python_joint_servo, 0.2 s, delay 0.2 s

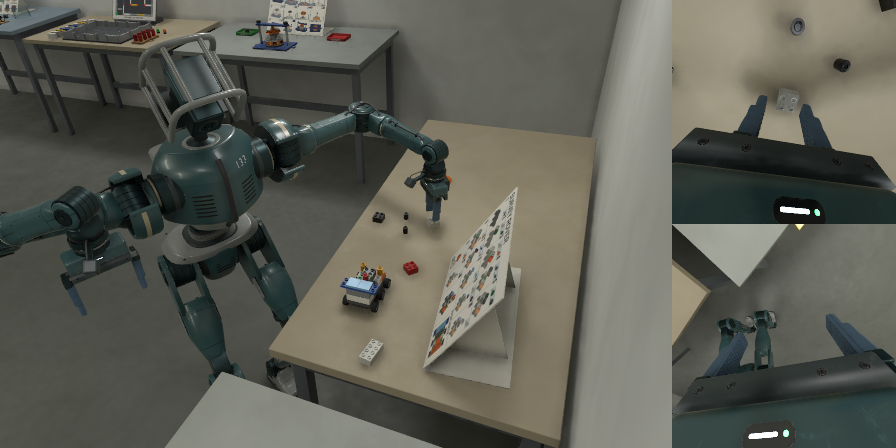R joints 140 69 -110 104 -66 112 -143, 369 -361 306, 0 0 -100, 0 -100 0, 110. L joints 100 100 -105 96 88 -85 -117, 315 574 55, 0 -1 -100, -92 40 -1, 47. Torso joints 305. Base. Camera 1295 -411 996, -69 44 -58, 58 81 -7
right.servo_j([2.440, 1.204, -1.914, 1.819, -1.152, 1.953, -2.498])
right.gripper.move(0.110)
left.servo_j([1.739, 1.743, -1.824, 1.680, 1.538, -1.483, -2.035])
left.gripper.move(0.047)
torso.move(0.305)
base.move(0.000, 0.000, 0.000)

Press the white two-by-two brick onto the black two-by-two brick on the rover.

left.servo_j([1.721, 1.743, -1.841, 1.646, 1.541, -1.447, -2.052])
